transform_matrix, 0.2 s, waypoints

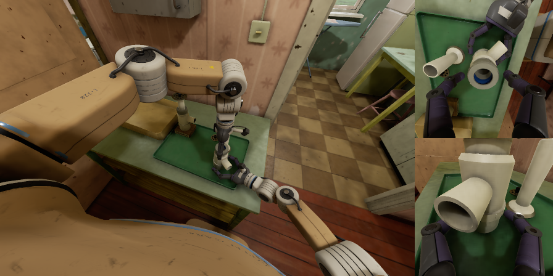R 428 88 26, 36 90 -26, 93 -37 0, 78, tips 0 -48 146, 0 47 147. L 429 95 147, 0 0 -100, -99 -14 0, 74, tips 0 45 146, 0 -45 146. Base. Head 21 50. Camera 90 28 626, 59 23 -77, 36 -93 0
right matrix: 0.094 0.929 0.358 0.428 0.237 -0.370 0.898 0.088 0.967 0.000 -0.255 0.026; gripper: 0.078; thumb: 0.000 -0.048 0.146; index: 0.000 0.047 0.147
left matrix: 0.140 -0.990 -0.003 0.429 -0.990 -0.140 -0.003 0.095 0.002 0.003 -1.000 0.147; gripper: 0.074; thumb: 0.000 0.045 0.146; index: 0.000 -0.045 0.146
base: 0.000 0.000 0.000
head: 0.368 0.875

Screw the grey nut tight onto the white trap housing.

right matrix: 0.095 0.929 0.358 0.428 0.241 -0.371 0.897 0.089 0.966 0.001 -0.259 0.025; gripper: 0.077; thumb: 0.000 -0.045 0.146; index: 0.000 0.045 0.147
left matrix: 0.139 -0.990 -0.002 0.429 -0.990 -0.139 -0.003 0.095 0.003 0.003 -1.000 0.148; gripper: 0.072; thumb: 0.000 0.043 0.146; index: 0.000 -0.042 0.146
